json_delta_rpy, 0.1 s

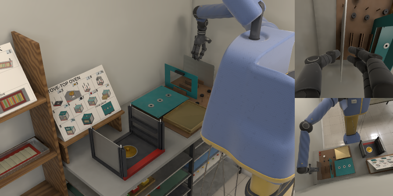R 863 -777 220, 0 8 -100, 0 100 8, 22, tips 0 -23 177, 15 21 178, -15 21 178. Base. Camera -582 1253 1440, 59 -60 -54, -72 -69 -2

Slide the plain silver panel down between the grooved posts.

{"arm": {"position": {"x": -0.2, "y": 0.2, "z": -7.3}}}
